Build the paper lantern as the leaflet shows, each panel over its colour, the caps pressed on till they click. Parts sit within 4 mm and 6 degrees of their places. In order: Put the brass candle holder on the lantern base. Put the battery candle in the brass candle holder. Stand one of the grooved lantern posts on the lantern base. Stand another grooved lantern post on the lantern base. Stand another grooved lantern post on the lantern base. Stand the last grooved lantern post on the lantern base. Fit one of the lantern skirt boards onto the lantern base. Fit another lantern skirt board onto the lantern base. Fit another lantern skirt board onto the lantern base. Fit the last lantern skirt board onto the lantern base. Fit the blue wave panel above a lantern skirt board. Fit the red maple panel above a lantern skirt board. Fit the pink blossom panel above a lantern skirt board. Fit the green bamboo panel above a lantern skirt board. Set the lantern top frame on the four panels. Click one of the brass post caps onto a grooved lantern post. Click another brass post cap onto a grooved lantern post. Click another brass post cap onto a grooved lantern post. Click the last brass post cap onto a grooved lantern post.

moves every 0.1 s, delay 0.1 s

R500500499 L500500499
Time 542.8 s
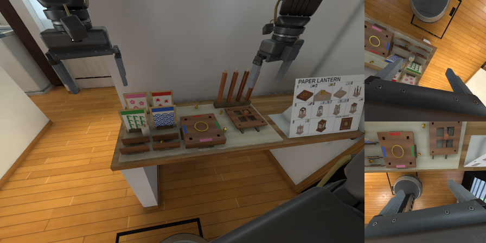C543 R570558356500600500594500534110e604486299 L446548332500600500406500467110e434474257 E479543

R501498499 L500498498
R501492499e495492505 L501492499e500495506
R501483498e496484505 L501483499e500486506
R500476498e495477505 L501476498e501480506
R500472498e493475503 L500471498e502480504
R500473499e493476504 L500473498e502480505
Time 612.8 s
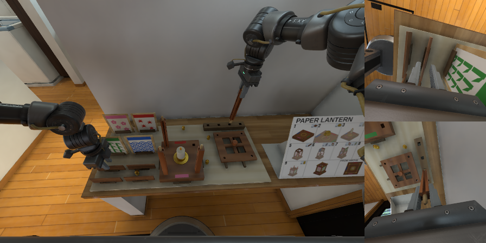C548 R570601381500600500497500600019e583520320 L415649318500600500497500600024e364549303 E500548

R452486470e502483492
R446491465e500486493
R443495464e494486494
R443498464e489487496
R444500465e485490498
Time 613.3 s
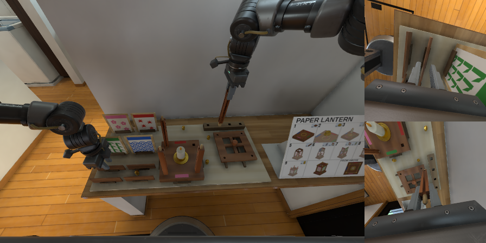C548 R548594367501600501497499600019e581512317 L415649318500600500497500600024e364548303 E500548

R444503465e483496501
R445506465e480501503
R451511469e481505505
R460516475e483509506
R474519485e491511506
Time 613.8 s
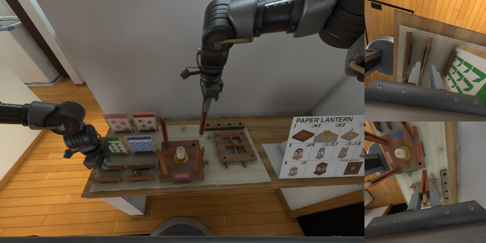C548 R521596350501600501497499600019e569510318 L415649318500600500497500600024e364549303 E500548

R487520493e498512506
R497514499
R499508500
hold
hold
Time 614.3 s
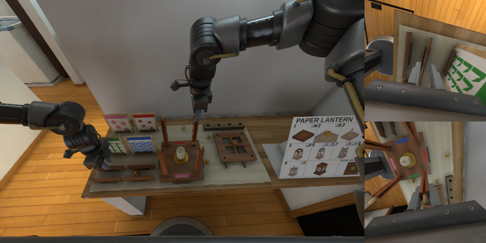C548 R514604346500600500497500600019e565515320 L415649318500600500497500600024e364549303 E500548

hold
hold
hold
hold
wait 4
R500505500 L499508500
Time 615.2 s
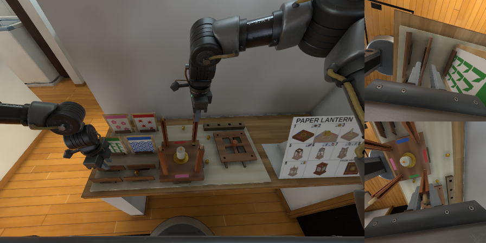C548 R514604346500600500497500600019e565515320 L415649318500600500497500600024e364549303 E500548

R501510500499499500500 L499516500
R501516501 L498519500
R500518501 L498515500
R499519500500500500500 L499510500e501511502
R499515499 L500507500e502511501
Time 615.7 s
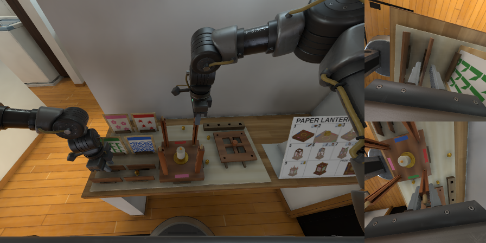C548 R515610346500600500496500600019e566518321 L415655318500600500497500600024e364553304 E500548

R499509500
hold
hold
R499501500 L499501500500500500476
hold
